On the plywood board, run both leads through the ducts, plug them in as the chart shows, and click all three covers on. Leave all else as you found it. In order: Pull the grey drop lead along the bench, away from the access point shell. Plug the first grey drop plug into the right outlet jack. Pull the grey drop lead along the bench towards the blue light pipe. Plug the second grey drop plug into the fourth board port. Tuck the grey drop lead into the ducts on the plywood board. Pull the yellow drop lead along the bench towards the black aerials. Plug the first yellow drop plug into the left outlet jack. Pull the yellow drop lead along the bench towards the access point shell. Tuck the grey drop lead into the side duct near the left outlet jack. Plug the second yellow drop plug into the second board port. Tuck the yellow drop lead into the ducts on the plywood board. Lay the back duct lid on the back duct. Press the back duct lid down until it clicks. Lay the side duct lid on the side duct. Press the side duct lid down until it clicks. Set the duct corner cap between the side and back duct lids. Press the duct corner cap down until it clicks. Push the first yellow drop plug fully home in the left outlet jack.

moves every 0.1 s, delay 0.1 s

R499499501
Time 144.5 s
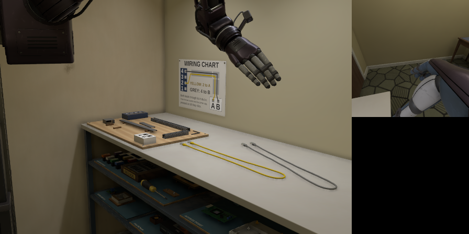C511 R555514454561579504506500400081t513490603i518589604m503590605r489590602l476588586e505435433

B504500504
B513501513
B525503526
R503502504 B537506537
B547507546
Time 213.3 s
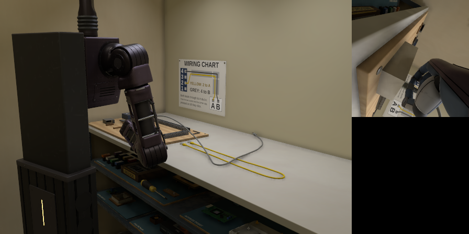C511 R474591635576528558441493580001t514530589i515549591m506538552r491537547l482536542e482583530

R500507499
R499509500
hold
hold
Rt505526480
hold
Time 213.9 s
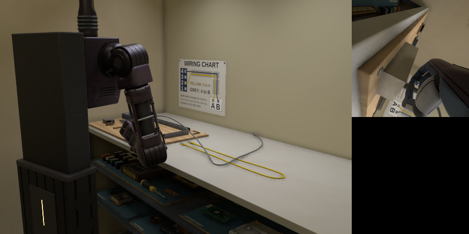C511 R474591635576528558441493580001t514530589i515549591m506538552r491537547l482536542e482583530

hold
R499508499
R499508499
R499508499
hold
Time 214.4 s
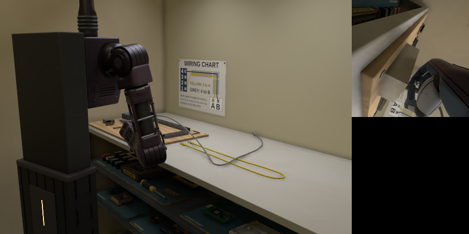C511 R474592635576528558441492580000t510531589i515549591m506538552r491537547l482536542e481583530

hold
R500508499
R500510499
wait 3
R500510500
R500511500
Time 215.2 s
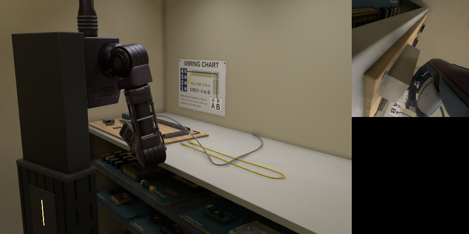C511 R474592634576528559441492580000t508531588i515549591m506538552r491537547l482536542e481583530

hold
hold
hold
R500504500
R499497500
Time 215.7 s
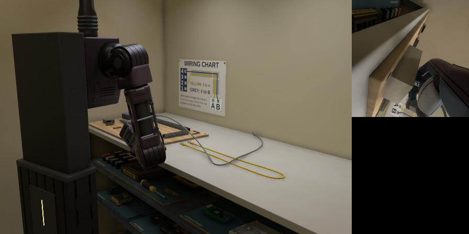C511 R474593634576528558441492581000t508531588i515549591m506538552r491537547l482536542e481583530

R499497500
R499497500
hold
hold
Rt507519487i505478484
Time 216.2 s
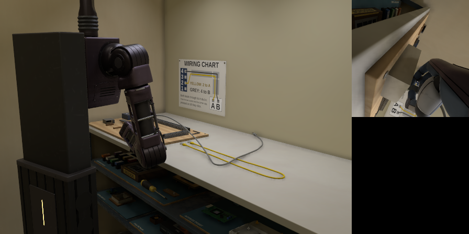C511 R474593634577528558441493581000t509531588i515548591m506538552r491537547l482536542e481583530

Rt502507497i501491496
Rt500499500i500501500
Rt500497500i500503500
Rt501496499i500505499
Rt503494500i499507499m500499504r500498502l500499503
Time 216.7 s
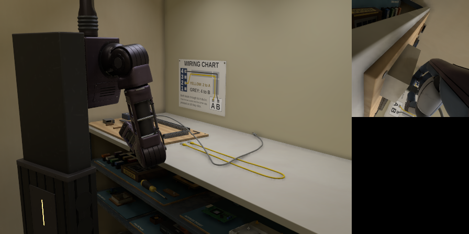C511 R474592634577528558442493581004t509528589i515551592m506538552r491537547l482536542e481583530

Rt505495501m500499505r500497504l501498504
Rt504498502i499503500m500500505r500499504l501497504
Rm500500505r500499503l501499504
Rm500500505l500500503
Rt501500500i500499500r500500502
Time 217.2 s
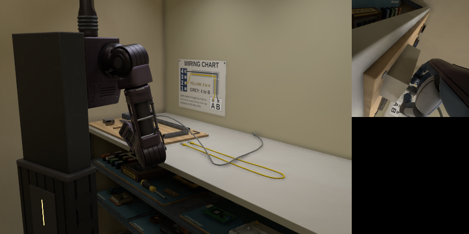C511 R474592634577528558442493581012t514523590i514557591m506537559r491534551l482533548e481583530

Rm500500503r500500502
Rl500500501
R500499501r500500502
R500495501496500502500
R500491501493500504500r500500502
R499490501491499504500l501499500
